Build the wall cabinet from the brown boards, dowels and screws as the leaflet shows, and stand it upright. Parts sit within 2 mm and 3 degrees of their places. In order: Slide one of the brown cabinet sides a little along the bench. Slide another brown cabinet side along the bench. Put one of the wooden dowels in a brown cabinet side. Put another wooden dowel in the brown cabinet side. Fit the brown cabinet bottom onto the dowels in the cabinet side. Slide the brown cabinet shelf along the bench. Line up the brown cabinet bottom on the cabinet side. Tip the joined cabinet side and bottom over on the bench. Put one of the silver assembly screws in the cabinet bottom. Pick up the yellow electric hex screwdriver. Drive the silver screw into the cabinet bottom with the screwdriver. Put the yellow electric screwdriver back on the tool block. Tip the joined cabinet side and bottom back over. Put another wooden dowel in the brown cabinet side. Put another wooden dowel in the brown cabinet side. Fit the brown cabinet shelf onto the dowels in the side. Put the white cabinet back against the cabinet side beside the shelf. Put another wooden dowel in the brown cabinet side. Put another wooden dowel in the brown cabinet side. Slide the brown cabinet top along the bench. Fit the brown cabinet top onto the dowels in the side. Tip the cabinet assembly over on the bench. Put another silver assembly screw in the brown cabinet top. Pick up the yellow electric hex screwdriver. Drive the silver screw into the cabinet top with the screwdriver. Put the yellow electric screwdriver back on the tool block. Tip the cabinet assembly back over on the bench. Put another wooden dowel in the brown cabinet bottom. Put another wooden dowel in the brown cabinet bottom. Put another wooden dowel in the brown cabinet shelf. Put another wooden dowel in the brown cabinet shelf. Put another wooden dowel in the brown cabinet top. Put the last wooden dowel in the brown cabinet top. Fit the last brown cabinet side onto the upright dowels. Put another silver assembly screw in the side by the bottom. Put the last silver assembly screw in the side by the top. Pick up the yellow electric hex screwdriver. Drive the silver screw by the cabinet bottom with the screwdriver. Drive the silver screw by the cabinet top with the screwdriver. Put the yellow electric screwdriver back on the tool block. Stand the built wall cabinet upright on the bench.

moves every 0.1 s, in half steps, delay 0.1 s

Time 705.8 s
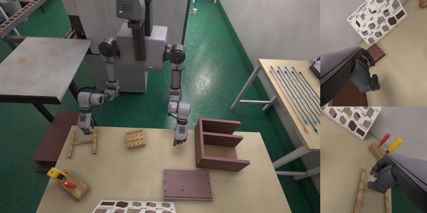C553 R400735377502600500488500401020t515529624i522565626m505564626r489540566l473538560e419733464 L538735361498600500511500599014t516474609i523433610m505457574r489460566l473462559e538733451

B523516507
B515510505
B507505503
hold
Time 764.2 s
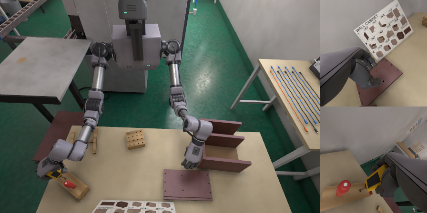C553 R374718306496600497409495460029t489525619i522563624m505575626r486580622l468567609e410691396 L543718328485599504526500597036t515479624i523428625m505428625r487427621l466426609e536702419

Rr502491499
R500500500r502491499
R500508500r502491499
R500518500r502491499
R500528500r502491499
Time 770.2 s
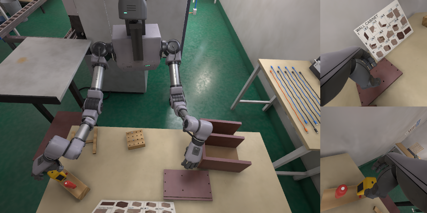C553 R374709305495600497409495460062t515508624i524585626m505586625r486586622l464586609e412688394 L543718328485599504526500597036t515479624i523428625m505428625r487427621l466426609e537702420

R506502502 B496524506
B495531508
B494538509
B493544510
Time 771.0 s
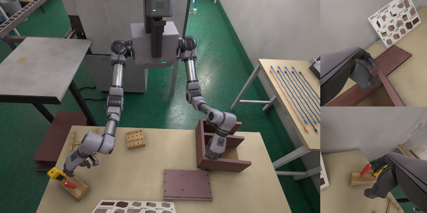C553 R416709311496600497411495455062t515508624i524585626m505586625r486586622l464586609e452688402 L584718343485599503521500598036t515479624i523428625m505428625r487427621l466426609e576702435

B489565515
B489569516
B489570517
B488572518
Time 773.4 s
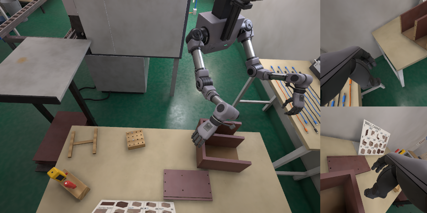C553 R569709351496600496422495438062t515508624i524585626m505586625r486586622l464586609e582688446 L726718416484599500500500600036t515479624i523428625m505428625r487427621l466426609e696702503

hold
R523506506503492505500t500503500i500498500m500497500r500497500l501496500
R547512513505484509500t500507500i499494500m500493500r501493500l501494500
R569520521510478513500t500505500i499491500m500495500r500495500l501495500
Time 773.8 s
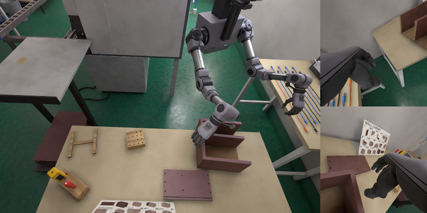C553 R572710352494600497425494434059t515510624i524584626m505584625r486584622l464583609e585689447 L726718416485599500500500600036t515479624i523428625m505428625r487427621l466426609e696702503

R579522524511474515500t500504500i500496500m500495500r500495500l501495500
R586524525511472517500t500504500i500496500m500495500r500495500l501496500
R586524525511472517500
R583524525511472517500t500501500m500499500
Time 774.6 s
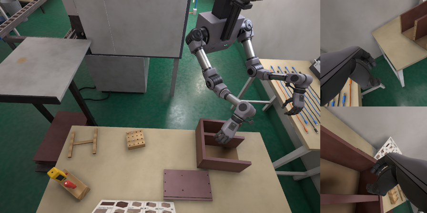C553 R606719363469595506459493409038t515521624i523573625m505575625r487576622l466576609e605692457 L727718417485599500500500600036t515479624i523428625m505428625r487427621l466426609e696702503

R585524527510472516500
R583524525511472515500
R580522526511472515500
R569518521510476513500
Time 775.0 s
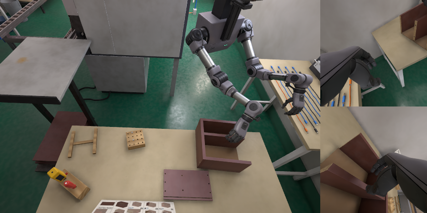C553 R624724368457590506480497402042t515518624i523575626m505575625r487576622l466576609e614688461 L727718417485599500500500600036t515479624i523428625m505428625r487427621l466426609e696702503

R551514517507484511500
R526508509503492505500
hold
R500500500
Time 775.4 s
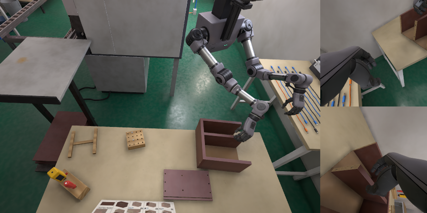C553 R633727371450586505490500401042t515518624i523575626m505575625r487576622l466576609e618686462 L727718417485599500500500600036t515479624i523428625m505428625r487427621l466426609e696702503

hold
hold
R493512499
R484526500
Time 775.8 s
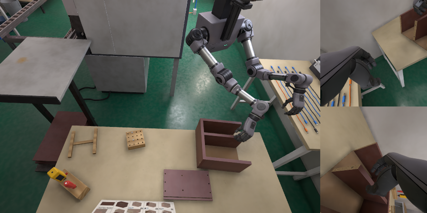C553 R632727371450587505490500401042t515518624i523575626m505575625r487576622l466576609e617686462 L727718417485599500500500600036t515479624i523428625m505428625r487427621l466426609e696702503

R477538502500498500500
R475542502
R472544502
R473540501
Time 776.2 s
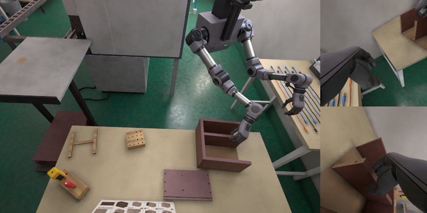C553 R627736371450587505491500400042t515518624i523575626m505575625r487576622l466576609e614693464 L727718417485599500500500600036t515479624i523428625m505428625r487427621l466426609e696702503

R477536502
R483528501
hold
hold
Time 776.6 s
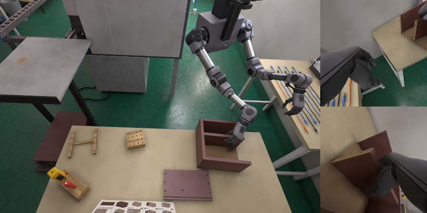C553 R624742372450587505491500400042t515518624i523575626m505575625r487576622l466576609e612696465 L726718417485599500500500600036t515479624i523428625m505428625r487427621l466426609e696702503

R500500500
Rt500503500i500495499m500497500r500496500l501496500
Rt500504500i499494499m500495500r500495500l501495500
Rt500504500i499494500m500495500r500495500l501495500
Rt500504500i500496500m500495500r500495500l501495500
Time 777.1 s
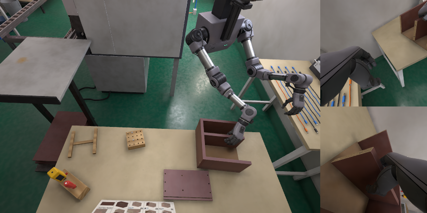C553 R624742372450587505491500400034t515521624i523570625m505571625r487572622l467572609e612696465 L727718417485599500500500600036t515479624i523428625m505428625r487427621l466426609e696702503

Rt500503500i500496500m500495500r500495500l501495500
Rt500503500i500495500m500495500r500495500l501495500
Rt500504500m500495500r500495500l501495500
Ri500496500m500495500r500495500l501495500
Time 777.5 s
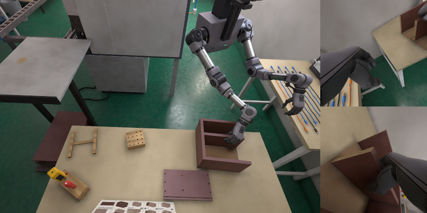C553 R624742372450587505491500400025t515525624i522564625m505565625r488565622l468566609e612696465 L727718417485599500500500600036t515479624i523428625m505428625r487427621l466426609e696702503

Rt500504500i500495500m500495500r500495500l501495500
Rt500504500i500495500m500500499r500495500l501495500
Rt500504500i500501500m500501500r500500499l501495500
Rt500504500m500501500r500501499l500500499
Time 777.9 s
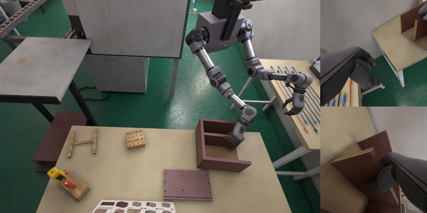C553 R624742371450587505491500400017t515529624i522561626m505562625r488561622l469560609e612696465 L726718416485599500500500600036t515479624i523428625m505428625r487427621l466426609e696702503

Rt500504500l500501500
Rt502521493i499486496m500494498r500498499l500498500
Rt505540479i498474490m500488495r500495498l500498500
Rt509551463i497467483m500483492r501492497l500495499
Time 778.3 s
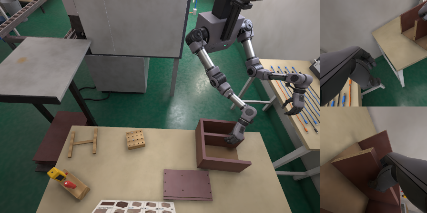C553 R624742371450587505491500400013t515534624i522561625m505562625r488562621l469561610e612696465 L726718417485599500500500600036t515479624i523428625m505428625r487427621l466426609e696702503

Rl500494499
Rt509551463i497466482m500483492l500495499
Rl500495499
Rl500494499
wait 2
R500500500
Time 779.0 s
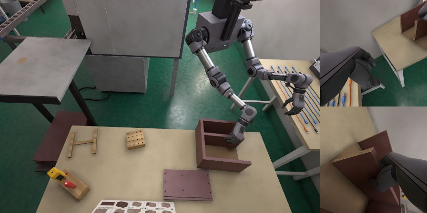C553 R624742371450587505491500400011t514535624i522560626m505561625r488561621l469561609e612696465 L726718417485599500500500600036t515479624i523428625m505428625r487427621l466426609e696702503

Rt510551463l500494498
Rl500494498
Rl500494499
Rl499496499
Rl499495499
Rt511551463l499495499
Rl499495499
Rl499495499
Rl499495499
Rl499495499
Rl499495499
R499500502l499495499
R497496500500500497500l499495499
R494490500500502494500l499495499
R489478501498502493500r500494498l499495499
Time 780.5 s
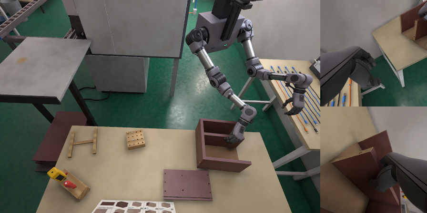C553 R623742372452588505492501400011t515535624i522561626m505561625r488561621l469561609e611697466 L727718417485599500500500600036t515479624i523428625m505428625r487427621l466426609e696702503

R482466500496502489500l499495499
R474454497497502482500i497466481l499495499
R470442496498502477500l499495499
R460436498496502473500l499495499
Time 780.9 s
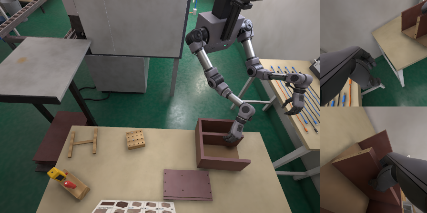C553 R620737372462592505492502400011t515535624i522560626m505561625r488561621l469560609e608703468 L727718417485599500500500600036t515479624i523428625m505428625r487427621l466426609e696702503

R454438498493502471500l499495499
R449442499494502469500l499495499
R442442501497502466500l499495499
R439446501497502466500l499495499
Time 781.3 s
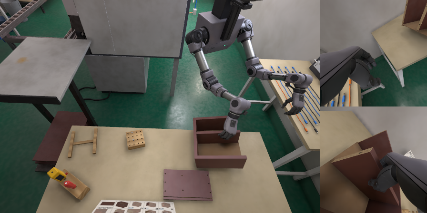C553 R610727373484599502492501400011t515535624i522560626m505561625r488561621l469560609e597709468 L727718417485599500500500600036t515479624i523428625m505428625r487427621l466426609e696702503

R436450501496502468500l498495499
R433456502496502465500l498495499
R431460502496502465500l498495499
R429466503497502466500l498495499
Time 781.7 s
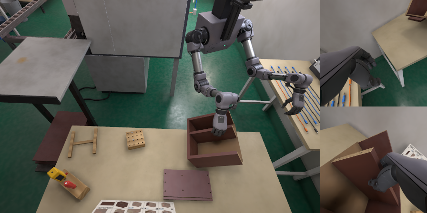C553 R597719374510600499492500400011t515535624i522560626m505561625r488561621l469560609e578714466 L727718417485599500500500600036t515479624i523428625m505428625r487427621l466426609e696702503

R426470504497502466500l498495499
R426478504497502466500l498495499
R424484504497502466500l498495499
R424488504497502466500l498495499
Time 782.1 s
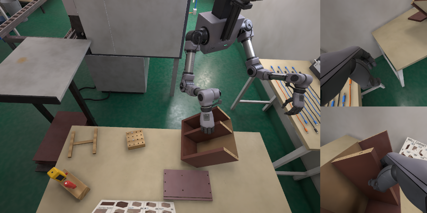C553 R583716376534594497491500400011t515535624i522560626m505561625r488561621l469560609e546714469 L727718417485599500500500600036t515479624i523428625m505428625r487427621l466426609e696702503

R424492504497502466500l498495499
R424498504498500465500l498495499
R426502504498500465500l498495499
R426506504498502465500l498495499
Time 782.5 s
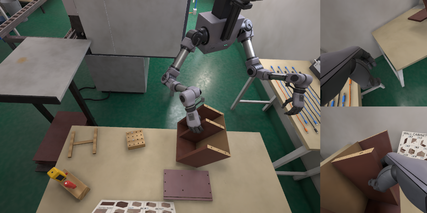C553 R569715377557582496492500400011t515535624i522561626m505561625r488561621l469560609e513701479 L726718417484599500500500600036t515479624i523428625m505428625r487427621l466426609e696702503

R428514505497502463500l498495499
R432516503497502466500l498495499
R436518501499502470500l498496499
R445520501498502475500l498496499
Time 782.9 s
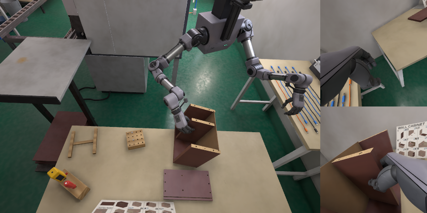C553 R555719379576565494492500400011t515535624i522560626m505561625r488561621l469560609e496683485 L726718417484599500500500600036t515479624i523428625m505428625r487427621l466426609e696702503

R453518500498502477500l497496499
R464516499499502483500t511551463l497496499
R473512498500502487500l497496499
R483508499501502490500l497497499
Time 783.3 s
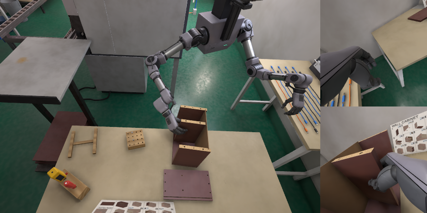C553 R547723379584553492491499400011t515534624i522560626m505561625r488561621l469560609e494679486 L726718417485599500500500600036t515479624i523428625m505428625r487427621l466426609e696702503

R488504498501500493500l497497499
Rl497497499
Rl497498500
Rt511551463r500495499l497499500
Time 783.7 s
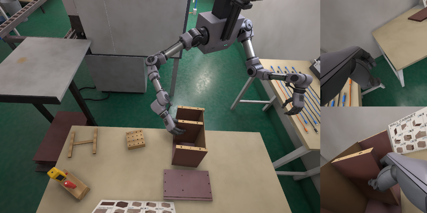C553 R546724380586550492491500400011t515534624i522560626m505561625r488561621l469560608e494679485 L727718417485599500500500600036t515479624i523428625m505428625r487427621l466426609e696702503

Ri497466481l497498500
Rl497498500
Rr500494498l497498500
R497494497500500500500l497497500
Rl497497499
R497496497l497497499
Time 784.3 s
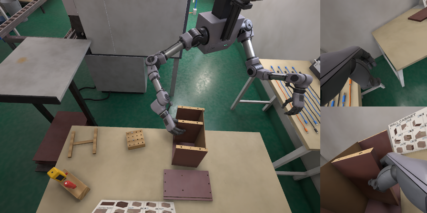C553 R546724380586550492491499400011t515534624i522560626m505561625r488561621l469560608e494679485 L727718417485599500500500600036t515479624i523428625m505428625r487427621l466426609e696702503

Rl496497499
R500498497t510547470i497470485m500486493l497499500
Rt504522492i499487496m500494498r500498499l499499500
Rt499500500i500501500m500501500r500501500l500500501
Rt500499500l500501500
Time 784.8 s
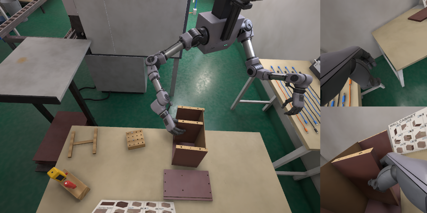C553 R545724379586550492491499400013t515532624i522561626m505561626r488561621l469561609e494679486 L726718417485599500500500600036t515479624i523428625m505428625r487427621l466426609e696702503

R498500499i500501500m500501500r500501500
Rt501501499i500501500m500501500r500501500l500502500
Rt501500499i500502500m500503500r500503500l499503500
Rt500496499i501505500m500506500r499506500l499506500
R500500500t500492500i501508500m500508500r499509500l498510501
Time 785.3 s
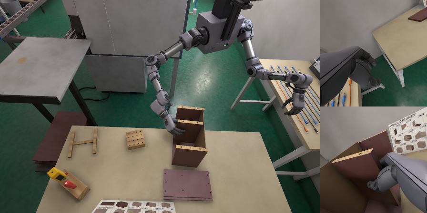C553 R545724379586550492491500400019t515530624i522563626m505564625r488564621l468564609e494679485 L727718417485599500500500600036t515479624i523428625m505428625r487427621l466426609e696702503

Rt500490500i501510500m500510500r499511501l498512501
Rt500491501i501509500m500510500r499510501l498511500
Rm500506500l499506500
Rm500501500r500502500l500502500
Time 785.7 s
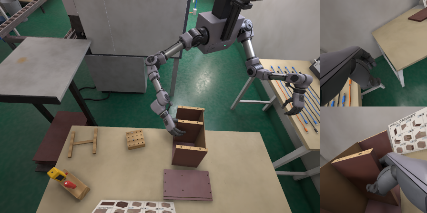C553 R545724379586550492491500400041t515519624i523574626m505576625r487576622l466577609e494679485 L727718417485599500500500600036t515479624i523428625m505428625r487427621l466426609e696702503

Rr500499500l500499500
Rt500501500r500498500l500498500
hold
Rl500499500
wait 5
R479492500 L497478495497500500500
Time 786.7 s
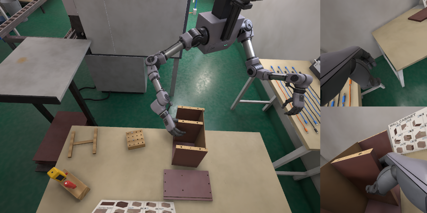C553 R545724379586550492491500400042t515518625i523576626m505576625r487576622l466576609e494679485 L727718417485599500500500600036t515479624i523428625m505428625r487427621l466426609e696702503

R458482504 L496452489494500500500
R449476502 L493432484494500500500
R452474501 L494422482494498500500
R455472504 L494416482492498501500
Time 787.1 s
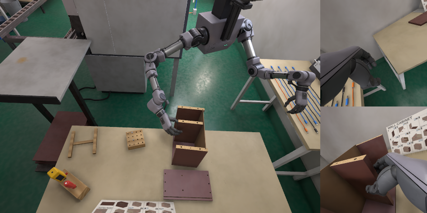C553 R537720380586550492491500400042t515518625i523576626m505576625r487576622l466576609e491669484 L725707414484599497500504600036t515479624i523428625m505428625r487427621l466426609e697697499

R458474504 L496422483492500501500
R472482502 L496432486494500500500
R490494502 L497448487496498502500
L498472493
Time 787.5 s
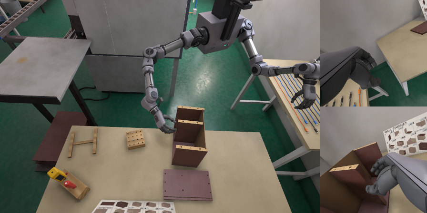C553 R530715380586550492491500400042t515518625i523576626m505576625r487576622l466576609e490662484 L724691410484598491499509600036t515479624i523428625m505428625r487427621l466426609e698690494

hold
hold
hold
hold
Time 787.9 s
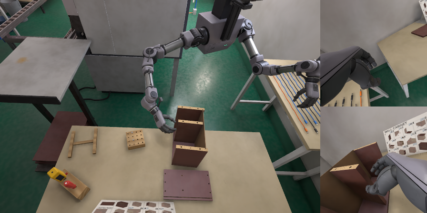C553 R530716381586550492491500400042t515518625i523576626m505576625r487576622l466576609e490662484 L724689410483598491499509600036t515479624i523428625m505428625r487427621l466426609e698689494

hold
L502500501
L500500503
L500500503
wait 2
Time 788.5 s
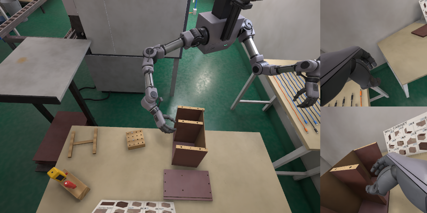C553 R530716381586550492491500400042t515518625i523576626m505576625r487576622l466576609e490662484 L724689410483598491499509600036t515479624i523428625m505428625r487427621l466426609e698690494

hold
B500496498
B501490494
B501482490
B502475486
B502468482
